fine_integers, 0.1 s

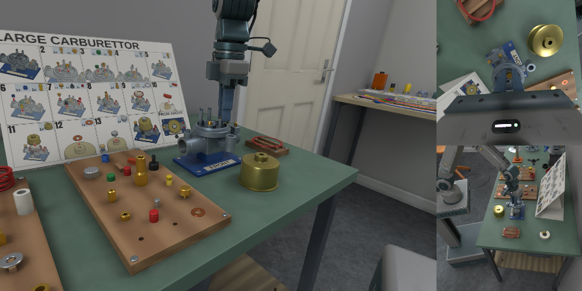R 508 -256 101, 0 0 -100, -76 65 0, 12. Camera 236 237 243, 46 -81 -36, -85 -52 7
50760,-25628,10133,-13049,28551,-64,1155

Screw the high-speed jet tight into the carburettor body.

50894,-25685,10224,-18585,25290,-55,2655
